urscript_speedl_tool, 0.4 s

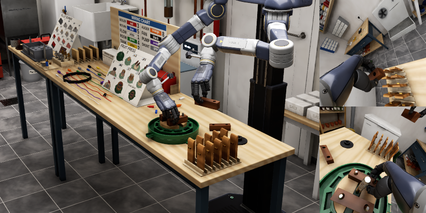R 54 883 2054, 20 97 13, 54 0 -84, 26, tips 15 26 124, 24 67 126, 6 67 125, -10 43 56, -22 42 51. L 166 686 1804, 17 98 -12, 58 -1 81, 20, tips 14 -29 124, 23 -64 125, 7 -64 125, -10 -43 56, -22 -42 51. Base. Camera 979, 0 37 93, 100 1 0

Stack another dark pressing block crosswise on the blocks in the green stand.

speedl(in_tool([0.001, 0.000, -0.003, 0.00, 0.00, 0.00]), a=5) # right
rq_move(167) # right
set_thumb([0.000, -0.006, 0.000]) # right
set_index([0.000, 0.005, 0.000]) # right
set_middle([0.000, 0.005, 0.000]) # right
set_ring([0.001, -0.008, 0.021]) # right
set_little([0.001, -0.006, 0.014]) # right
speedl(in_tool([0.002, 0.001, -0.003, 0.00, 0.00, 0.00]), a=5) # left
rq_move(241) # left
set_thumb([0.000, 0.000, 0.000]) # left
set_index([0.000, 0.000, 0.000]) # left
set_middle([0.000, 0.000, 0.000]) # left
set_ring([0.000, 0.000, 0.000]) # left
set_little([0.000, 0.000, 0.000]) # left
set_base([0.000, 0.000, 0.000])
